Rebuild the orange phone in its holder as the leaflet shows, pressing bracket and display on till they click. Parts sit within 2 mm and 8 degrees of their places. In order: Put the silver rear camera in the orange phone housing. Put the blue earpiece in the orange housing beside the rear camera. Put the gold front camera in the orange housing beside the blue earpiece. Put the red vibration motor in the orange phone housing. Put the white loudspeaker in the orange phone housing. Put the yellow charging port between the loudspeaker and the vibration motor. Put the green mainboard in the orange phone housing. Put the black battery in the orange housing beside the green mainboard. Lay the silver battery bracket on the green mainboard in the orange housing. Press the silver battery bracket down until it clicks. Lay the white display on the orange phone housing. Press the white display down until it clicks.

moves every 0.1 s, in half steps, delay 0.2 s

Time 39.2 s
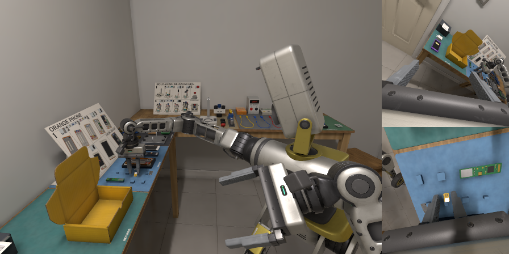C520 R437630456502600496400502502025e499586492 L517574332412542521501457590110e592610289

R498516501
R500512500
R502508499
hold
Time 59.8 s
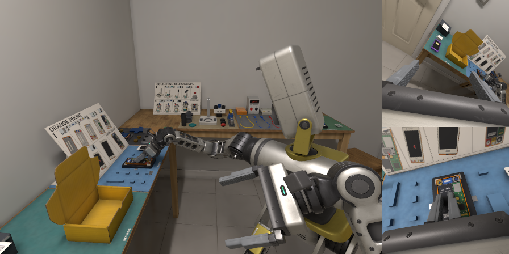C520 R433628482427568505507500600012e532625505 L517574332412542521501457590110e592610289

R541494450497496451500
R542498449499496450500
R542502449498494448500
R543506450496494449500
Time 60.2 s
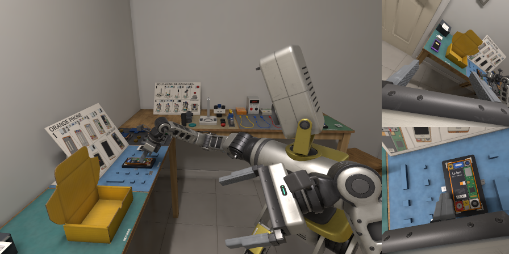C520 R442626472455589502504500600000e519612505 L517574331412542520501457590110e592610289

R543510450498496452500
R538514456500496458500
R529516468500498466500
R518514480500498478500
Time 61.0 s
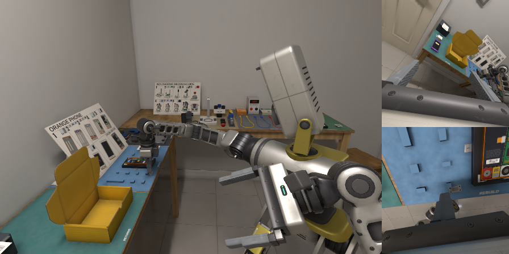C520 R453630458500600500499500600000e508598500 L517574332412542521501457590110e592610289

hold
R500502500
R499508496
R500516493
R499522496
R500524500
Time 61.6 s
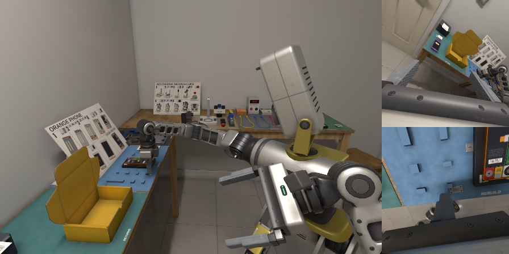C520 R453632457499600500499500600000e508598500 L517574332412542521501457590110e592610289

R500520500
R500514500
hold
hold
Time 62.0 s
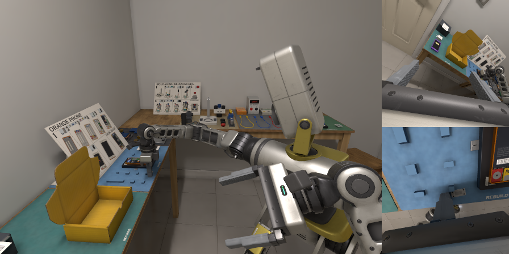C520 R453636457499600500499500600000e508599501 L517574332412542521501457590110e592610289

R501506504499502498500
R501506509499504498500
R499506513502510499500
R498506514502514499500
R498506511500510500500
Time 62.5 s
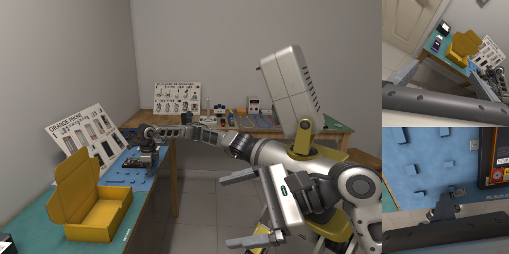C520 R453636458500600499501501600000e509600501 L517574331411542521501457590110e592610289

R499506508500506500500
hold
hold
hold
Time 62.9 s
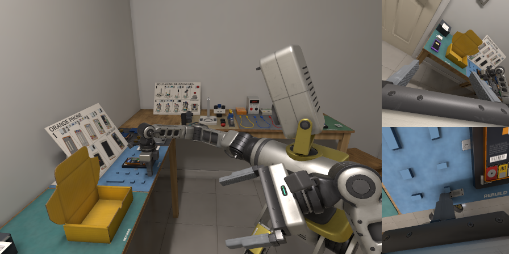C520 R453636459500600499508501600000e509600501 L517574331411542521501457590110e592610289

R502496503
R501488504503500500500
R489478512502500510500
R477476526501500519500
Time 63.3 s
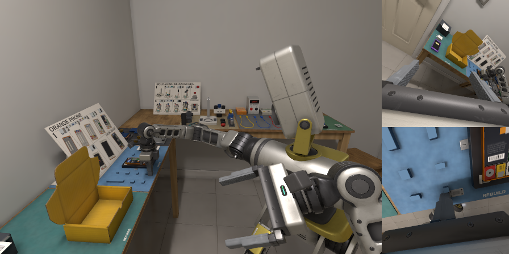C520 R453635460500600500508500600000e509600501 L517574332412542521501457590110e592610289

R472488534502500523500e520516511
R477502530502500520500
R487512516502500513500
R495520506
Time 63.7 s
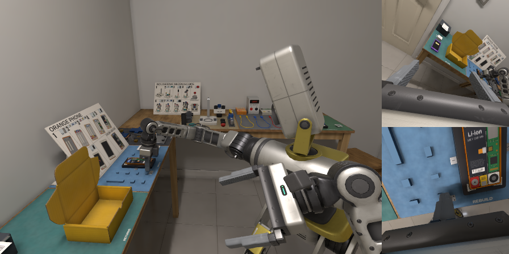C520 R448632466485599501508500600000e513604503 L517574332412542521501457590110e592610289

R500520500
R500514500
R500506500
hold
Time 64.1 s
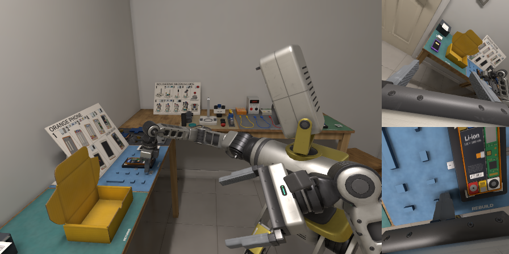C520 R448635467482598501508500600000e514605503 L517574332412542521501457590110e592610289

hold
R506506501
R514506500
R523506498
R528506498
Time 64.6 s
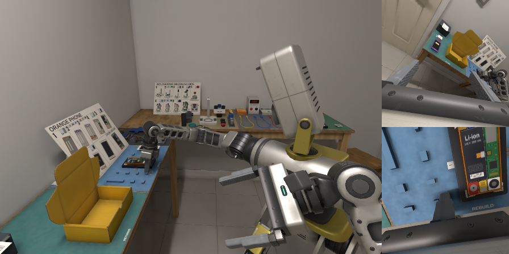C520 R448635466481598502508500600000e515606504 L517574331412542521501457590110e592610289

R519506499
R512506499
hold
R503506500
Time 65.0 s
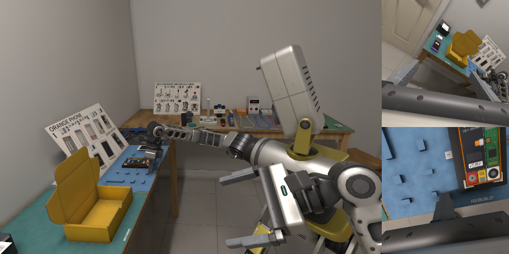C520 R453635466482598502508500600000e517608504 L517574331412542521501457590110e592610289

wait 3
R506506501
R512506499
R512506499
R510504500
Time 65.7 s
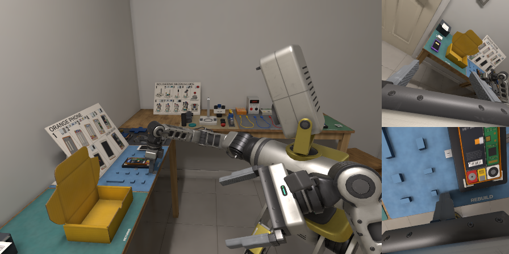C520 R454635466482598502508500600000e517609505 L517574331412542521501457590110e592610289

R506498501
R498492501
R497484500500500507500
R503482498501500516540
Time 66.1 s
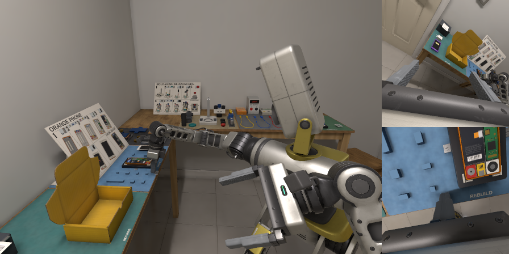C520 R455635466482598502508500600000e518609505 L517574332412542521501457590110e592610289

R508484497502500528540
R509484496502500538539
R512486496503500547500
R512490496504500548500
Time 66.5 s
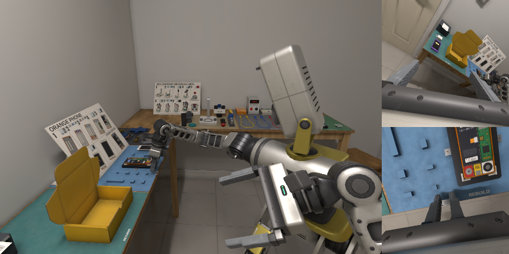C520 R456631465467594503508500600042e523615506 L517574332412542521501457590110e592610289

R511492495504500544500
R509494496502500535500
R506496498502500520500
R503498498501500512500
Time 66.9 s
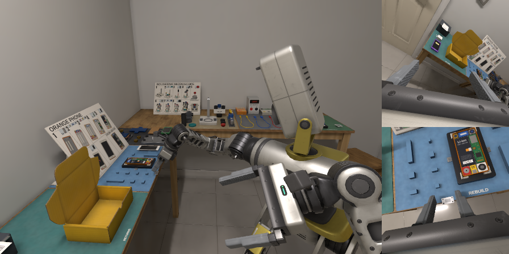C520 R458629464437577505508500600041e537626506 L517574332412542521501457590110e592610289

R502500499
hold
hold
R500508503
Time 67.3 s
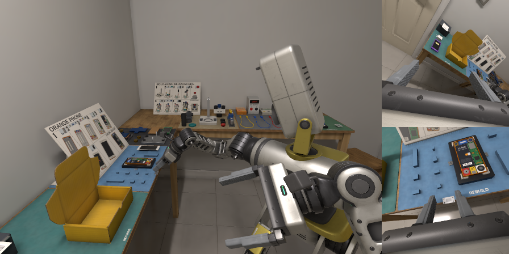C520 R459628464431572506508500600041e540627505 L517574332412542521501457590110e592610289

R499514506e514498502
R501516504e514498502
R501514502
R500516500
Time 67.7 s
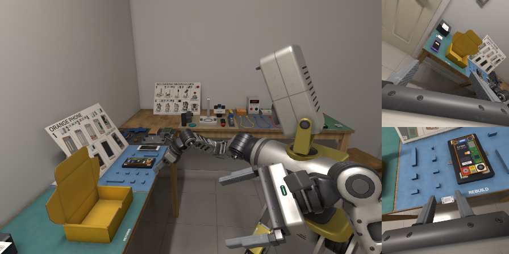C520 R459630465431572506508500600041e542627506 L517574332412542521501457590110e592610289

R500516500
R500512500
R500508500
hold
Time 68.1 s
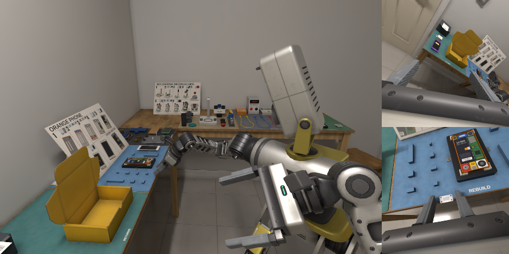C520 R459634465431572506508500600041e544628505 L517574332412542521501457590110e592610289

hold
R500500500500500500485
hold
hold
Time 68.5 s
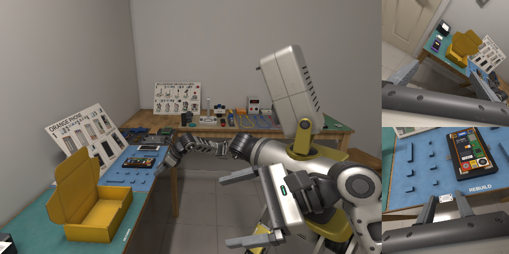C520 R459634465431572505508500600041e544628505 L517574332412542521501457590110e592610289

hold
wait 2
R498486501
R495472503
R479462519
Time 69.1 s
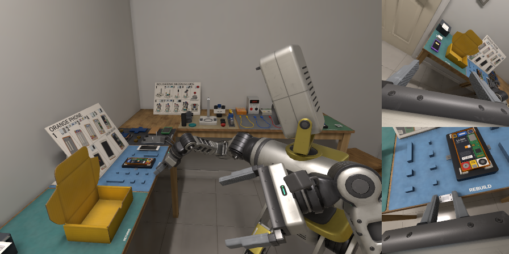C520 R459634465431572505508500600029e543628505 L517574332412542521501457590110e592610289

R460460537
R445470551
R436482559
R433492564
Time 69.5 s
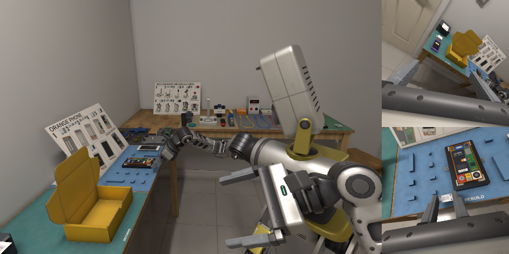C520 R453626471431572505508500600029e537625506 L517574332412542521501457590110e592610289

R434500563e481482504
R443508554
R457512543
R474514526
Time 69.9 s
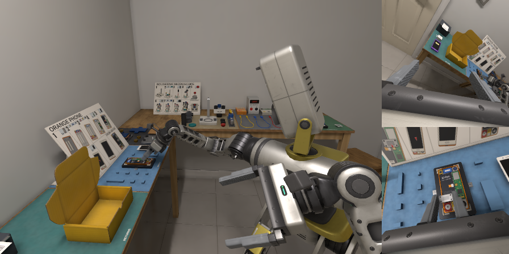C520 R438625485431572505508501600029e532622506 L517574332412542521501457590110e592610289

R490512510
R497508502
hold
hold
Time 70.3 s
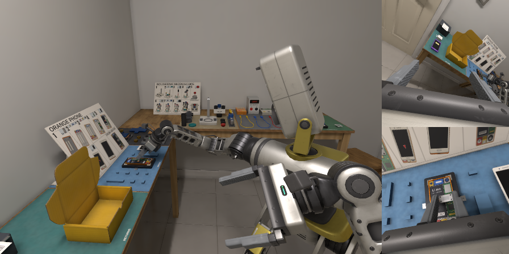C520 R433628489431572505508500600029e532622506 L517574331412542521501457590110e592610289

hold
R501504502
R501508502502502499500
R500508500
R500504500500500500505
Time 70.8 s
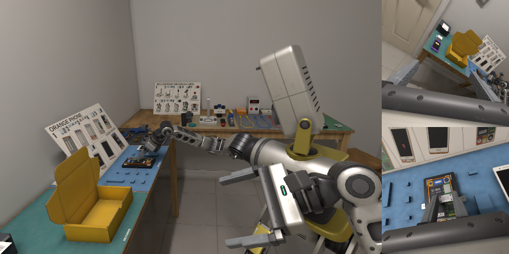C520 R433628490431572506508500600029e532622506 L517574332412542521501457590110e592610289

hold
hold
hold
hold
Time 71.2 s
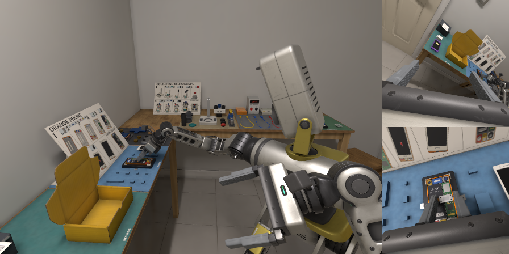C520 R433629490431572506509500600034e532622506 L517574332412542521501457590110e592610289

hold
R500496500
R499494498500500500473
R494494499
R491498501
R493504500
R497508500
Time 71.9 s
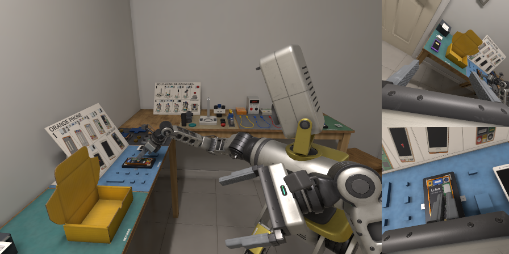C520 R433628490431572506509500600005e531622506 L517574332412542521501457590110e592610289

R500514500
R500518500
R502524499
R503530500
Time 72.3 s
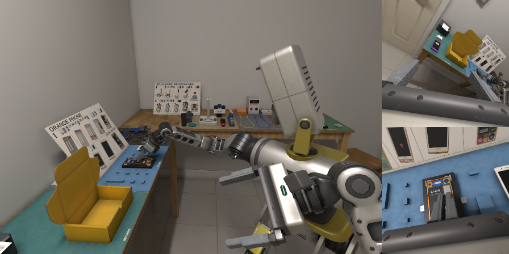C520 R432629490430571506509500600005e532622506 L518574331411542521501457590110e592610289

R501532502
R501534502
hold
hold
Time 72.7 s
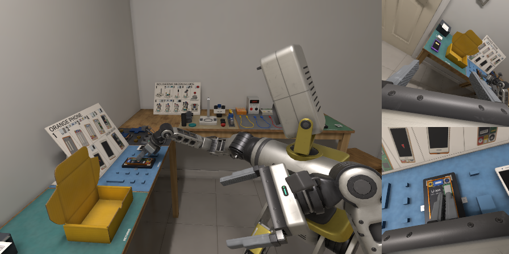C520 R432630489428570506508500600005e533623506 L518574331411542521501457590110e592610289

hold
R502518506
R502500510
R504482534500500497500
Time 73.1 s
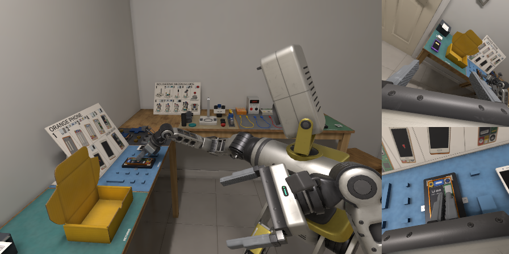C520 R432630489429570506508500600005e532623506 L518574331411542521501457590110e592611289

R506468561501500504540
R511472582501500509540
R513484596501500512540
R513496603501500512530e533512502
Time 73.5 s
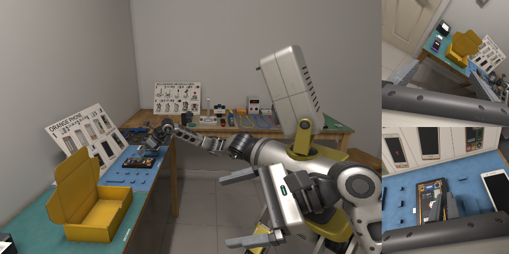C520 R434625501428569506508500600040e535624506 L517574331412542521501457590110e592610289

R511504600501500512500
R511510585502500510500
R508514568501500509500
R504514541
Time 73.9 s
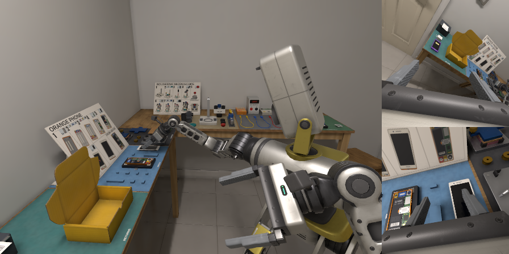C520 R436625521423563506508500600070e539626506 L517574332412542521501457590110e592610289

R501514516
R501508504
hold
hold
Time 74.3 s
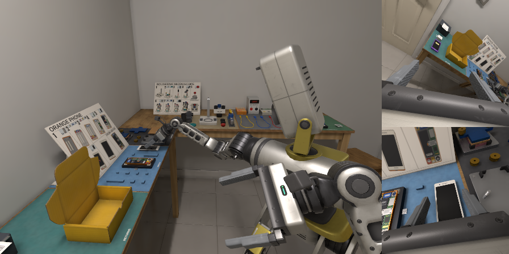C520 R437628528421561506508500600070e541628505 L517574332412542521501457590110e592610289

hold
R499504498
R499510498501500502500
R500514500
R500514500
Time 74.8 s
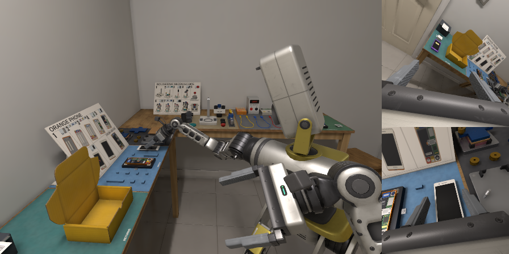C520 R437629528421560507508500600070e542628505 L517574332412542521501457590110e592610289

R500512500
R500508500
hold
hold
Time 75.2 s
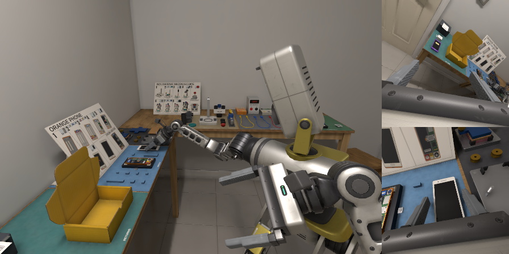C520 R437631528420560507508500600070e542630505 L517574332412542521501457590110e592610289

R500500500500500500485
hold
hold
hold
R500498500
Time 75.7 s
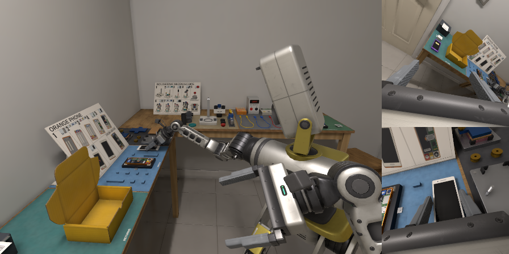C520 R437631528420560507508499600058e542630504 L517574332412542521501457590110e592610289

R499486496
R499474484
R496468456
R492470430
R490478409
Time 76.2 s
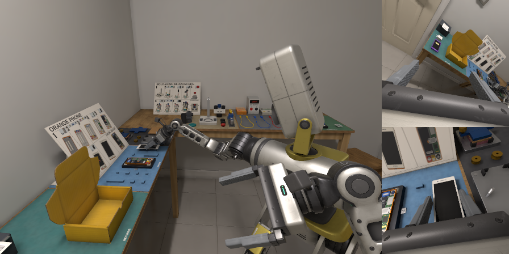C520 R437628525420560507508500600058e542628505 L517574332412542521501457590110e592610289

R489486400
R490496398
R491502399
R494510414
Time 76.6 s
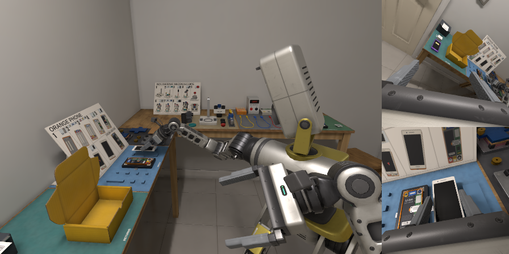C520 R434623505420560507508499600058e539628505 L517574332412542521501457590110e592610289

R495516433
R494518460
R497514482
hold
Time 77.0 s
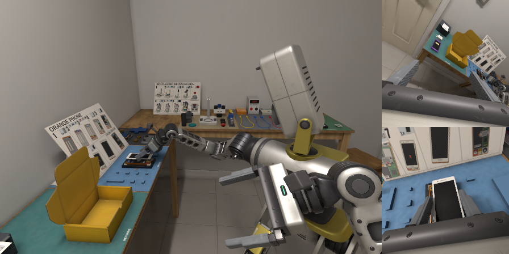C520 R433626488420560507508499600058e536629504 L517574332412542521501457590110e592610289

hold
R500500500
hold
R500502500
R500504500
R500508500
